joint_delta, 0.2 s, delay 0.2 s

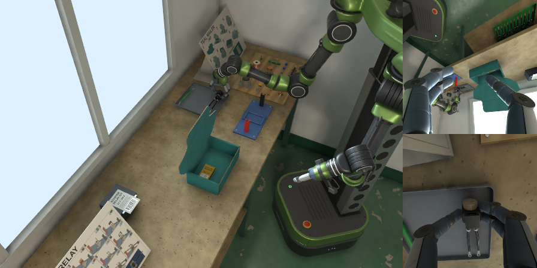R joints 24 12 98 -11 -71 -164, 549 -447 837, 0 1 -100, -77 64 0, 27, tips 0 -20 143, 12 24 146, -12 23 146. L joints 41 12 142 44 -109 -163, 423 329 1086, 21 -47 -85, 96 26 9, 59, tips 0 38 146, 12 -37 146, -12 -38 147. Torso joints 597. Base. Camera 972 1053 2243, -14 -65 -75, -98 21 0

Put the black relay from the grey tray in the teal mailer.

R500509526502465494483t500518494i500483495m500482494 L500500500500500500501t500500500i500500500m500500500
